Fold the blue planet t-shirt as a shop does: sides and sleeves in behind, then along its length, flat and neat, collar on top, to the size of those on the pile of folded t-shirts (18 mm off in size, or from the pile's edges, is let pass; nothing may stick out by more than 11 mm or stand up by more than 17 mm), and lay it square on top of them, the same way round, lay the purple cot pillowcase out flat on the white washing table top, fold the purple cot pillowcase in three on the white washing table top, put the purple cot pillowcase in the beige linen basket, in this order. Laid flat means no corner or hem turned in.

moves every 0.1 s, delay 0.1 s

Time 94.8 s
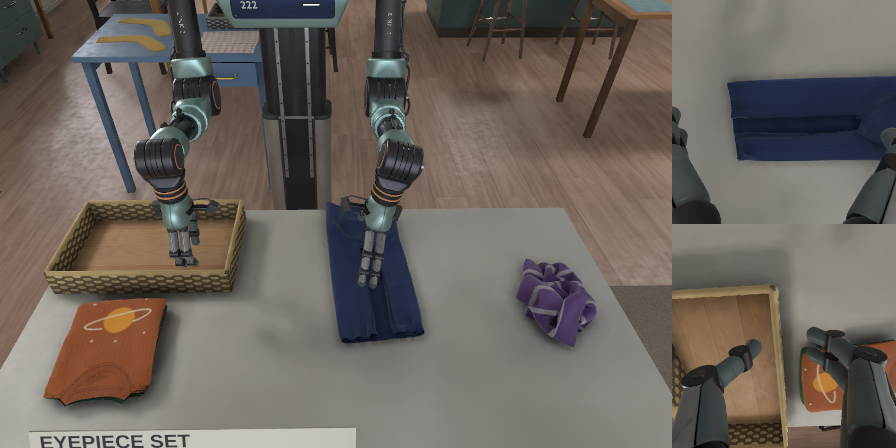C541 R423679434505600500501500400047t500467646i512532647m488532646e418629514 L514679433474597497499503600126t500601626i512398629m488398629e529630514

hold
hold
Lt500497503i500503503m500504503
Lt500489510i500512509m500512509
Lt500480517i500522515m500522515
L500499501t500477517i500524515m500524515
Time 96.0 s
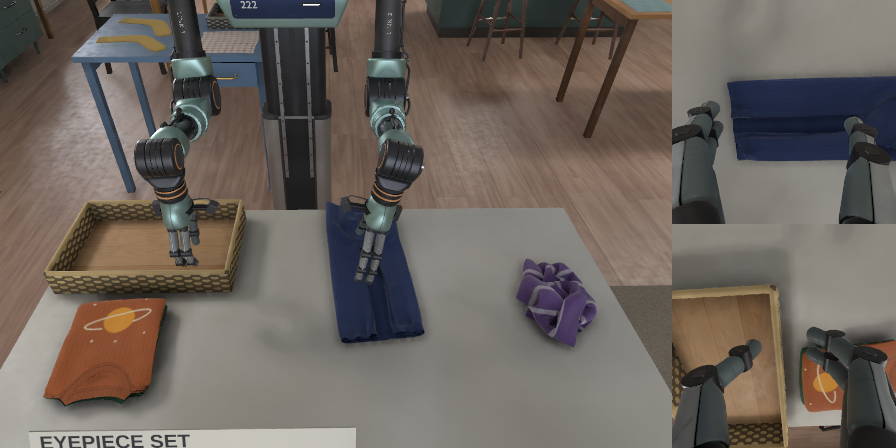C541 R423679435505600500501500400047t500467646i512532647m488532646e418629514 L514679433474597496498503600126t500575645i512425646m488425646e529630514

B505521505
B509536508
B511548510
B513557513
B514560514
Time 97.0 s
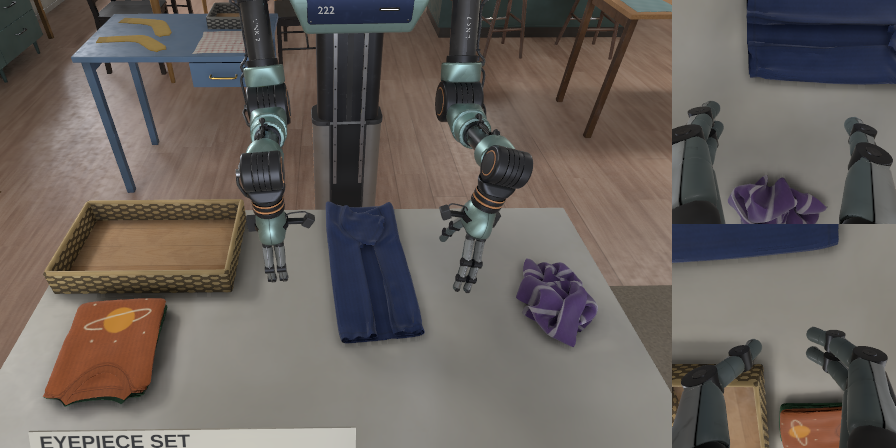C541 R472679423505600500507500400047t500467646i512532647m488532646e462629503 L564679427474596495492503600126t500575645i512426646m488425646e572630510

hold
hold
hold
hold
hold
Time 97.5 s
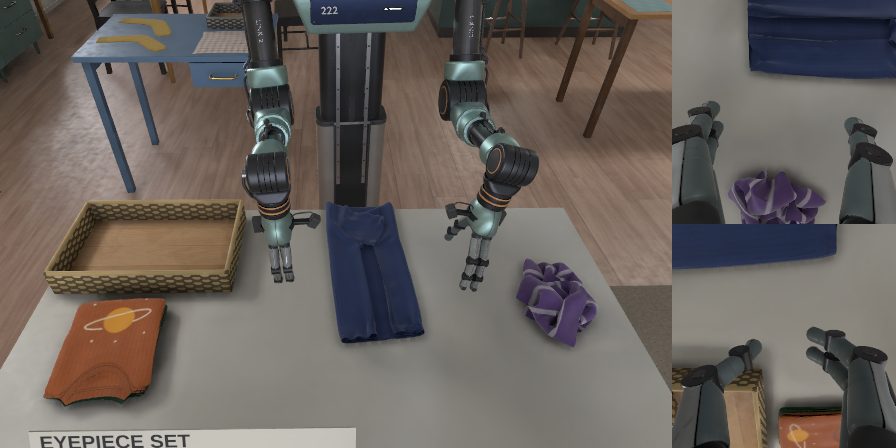C541 R473679423505600500507500400047t500467646i512532647m488532646e464629502 L564679428475597495492503600126t500575645i512426646m488425646e575630510

hold
hold
hold
hold
R500499501 Lt500499500i500501500m500501500
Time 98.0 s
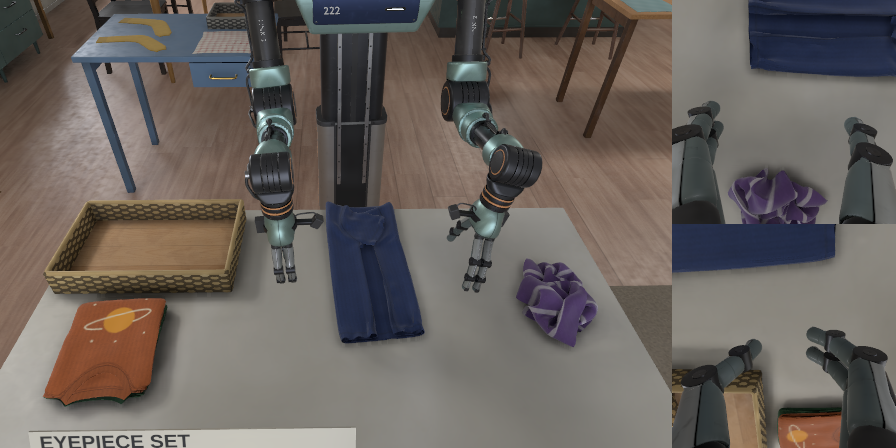C541 R474679423505600500507500400047t500467646i512532647m488532646e464629502 L566679427474597495492503600126t500575645i512426646m488425646e575630510

R504499499500500499500 L498500498t500491500i500510500m500510500
R509499496500500497500 L495500496500500501500t500488500i500512500m500512500
R512500494499500496500 L491500493499500502500t500489500i500511500m500512500
R514501493499500496500 L488499492499500502500t500492500i500511500m500511500
R518501492499500495500 L486500490499500502500t500493500i500511500m500512500
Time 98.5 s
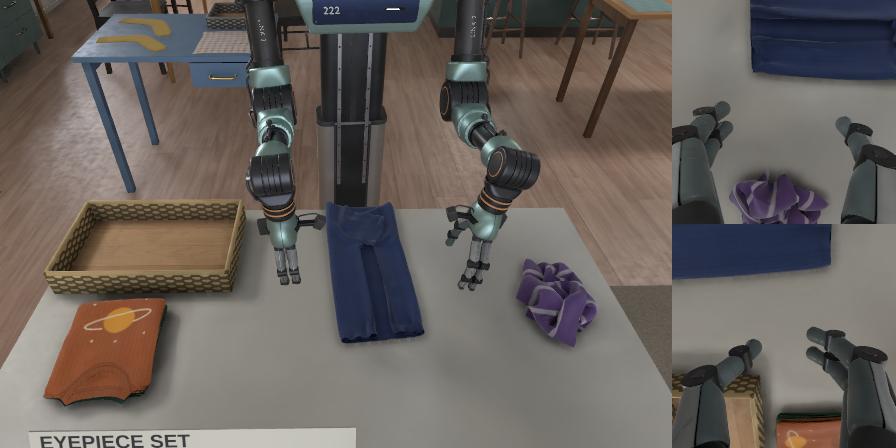C541 R477679421508600500507499400047t500467646i512532647m488532646e465629500 L564679426473596494492503600109t500564646i512437647m488437647e574629508

R521500490499500494500 L485500489499500502500t500494500i500511500m500512500
R523500489499500494500 L484501487499501502500t500494500i500511500m500511500
R524501488499500494500 L482501486499501503500t500494500i500511500m500512500
R525501487499499494500 L482501486499500503500t500493500i500512500m500512500
R525501487499499494500 L481501486499500503500t500492500i500512500m500512500
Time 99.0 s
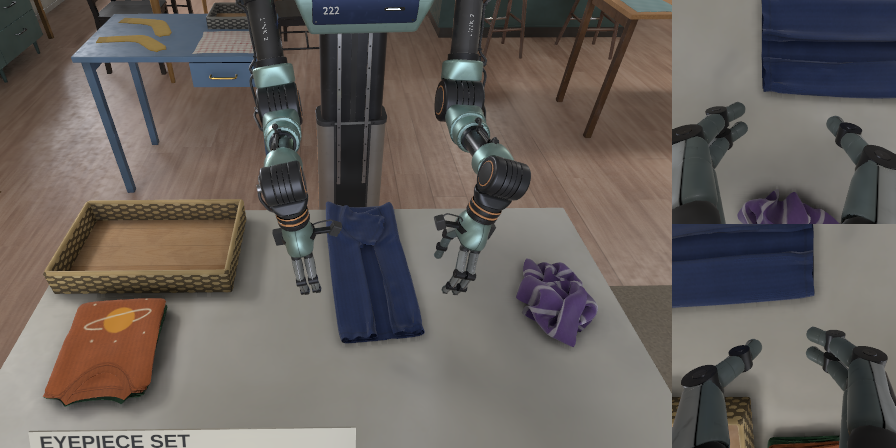C541 R487680416517599499507498400047t500467646i512532647m488532646e469626496 L556680420470595494492504600086t500555646i512451647m488452647e570627503

R525500488499500493500 L481500486499500502500t500491500i500512500m500510500
R524501489499500493500 L483501487499500502500t500491500i500505500m500505500
R522501490499500493500 L484500488498500503500t500491500i500505500m500504500
R520500490499500494500 L486500489498500503500t500491500
R516500492499500494500 L489500492499500503500t500498499i500504499m500504499
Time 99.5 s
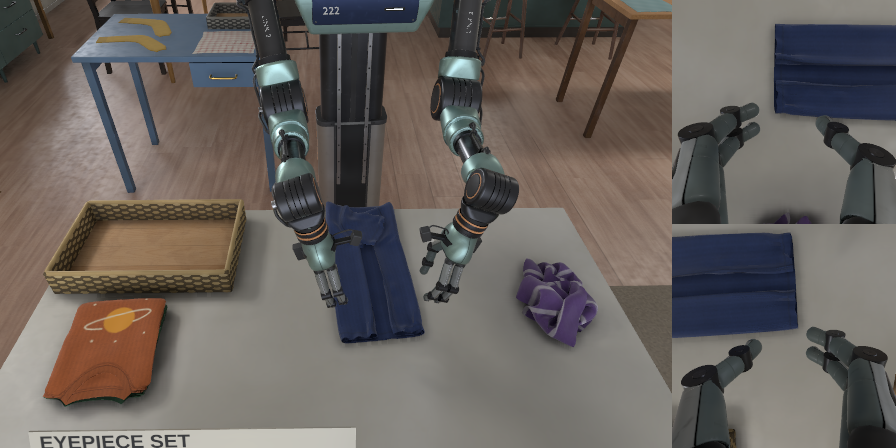C541 R501681409529596498508496400047t500467646i512532647m488532646e472622489 L546681412465593492492505600059t500542646i512466647m488466647e566623496

R513500494499500494500 L491500494499501502500t500488498i500511498m500511498
R509500496499500494500 L493500495499501502500t500498500i500501500m500501500
R506499497499500495500 L494499497499500502500t500488498i500506499m500506499
R503499499499500496500 L497499499499500502500t500500501i500495501m500495501
R501499501499500497500 L498499500
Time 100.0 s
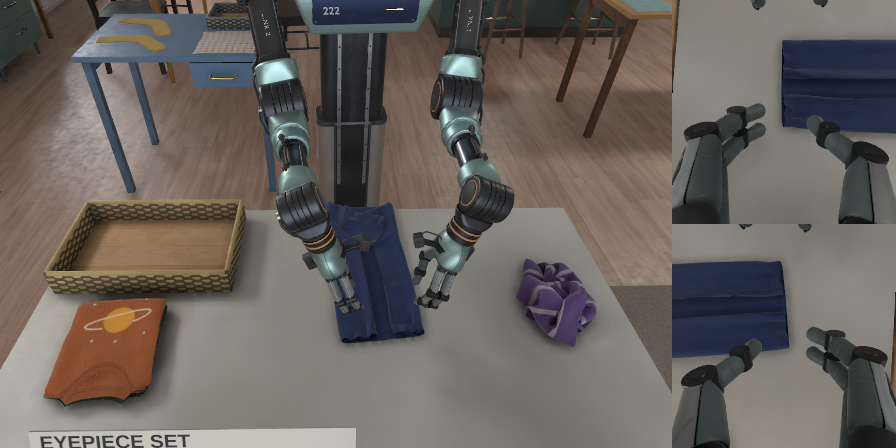C541 R507681405538592497507494400047t500467646i512532647m488532646e472620486 L542682408461592491493506600043t500532645i512472646m488472646e565620493

hold
R500499501500500499500 Lt500502500
hold
hold
R500500502
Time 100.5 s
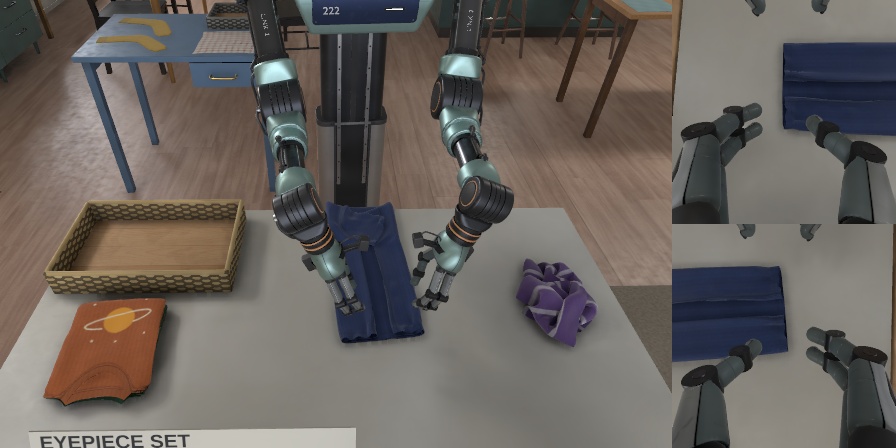C541 R508681405541591496507493401047t500467646i512532647m488532646e471620486 L541682407460591491493507599047t500533646i512469647m488469647e565620493

R500503502e500503498 L500503501e501503498
R500510502e500510498 L500510501e501510498
R500519501e500517497 L500519501e501517497
R500525501e499520497 L500525501e502521497
R500526500e499520497 L500526501e502521497
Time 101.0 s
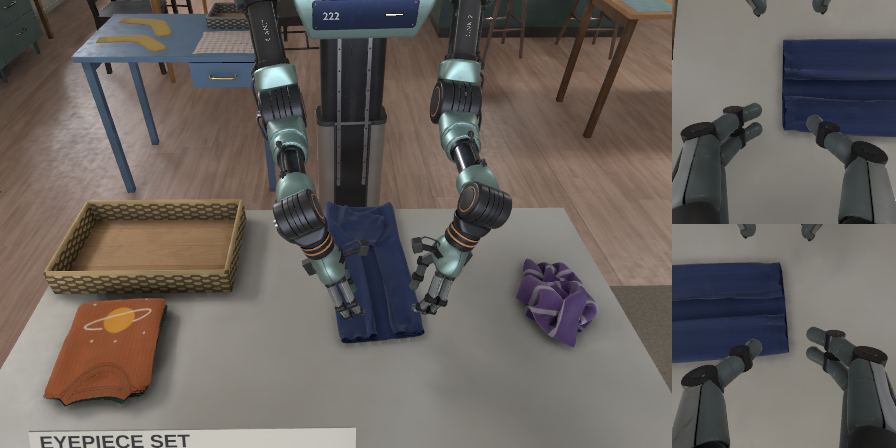C541 R508686405541591496507493401047t500467646i512532647m488532646e471624486 L541686407460591491493507599047t500533645i512469647m488469647e565624492

R500524501e499520497 L500524501e502521498
R500521501e500521498 L500521502e501521498
R500519502e500521498 L500519502e501521498
R500520502e500520498 L500520502e501520498
R500520502e500520498 L500520501e501520498
